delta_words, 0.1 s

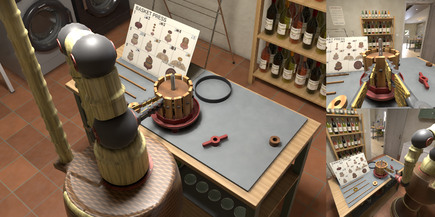R -111 1139 1178, 73 12 67, 68 0 -73, 29. Base. Camera 1315, -5 71 71, 100 7 0

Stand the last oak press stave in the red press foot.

R right 1 down 3 tipaway 0 close 9 B500500500
